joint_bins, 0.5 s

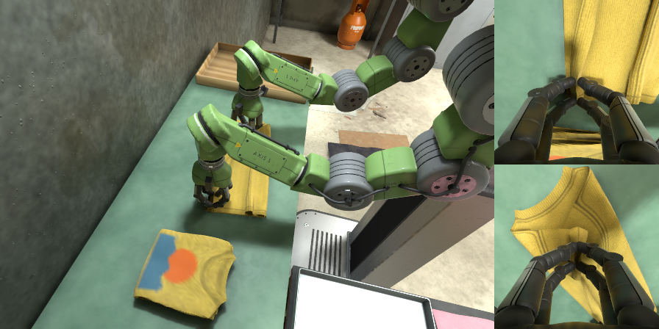R joints -21 -3 43 75 116 153 -21, 472 -48 842, 0 0 -100, -92 39 0, 0, tips 18 -4 147, 18 5 147, -18 5 148, -18 -10 148. L joints 2 -9 51 69 57 -144 63, 493 214 829, 0 0 -100, -99 -15 0, 1, tips 18 8 148, 18 -9 148, -18 -7 148, -18 8 147. Torso joints 687. Base. Camera 343 601 1455, 11 -64 -76, -97 -25 7

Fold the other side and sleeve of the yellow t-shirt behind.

128 129 126 128 129 127 129 0 128 127 128 128 129 128 128 130 128 128 128 128 128 128 128 128 128 128 128 0 128 129 128 128 126 128 128 127 128 128 129 128 128 128 128 128
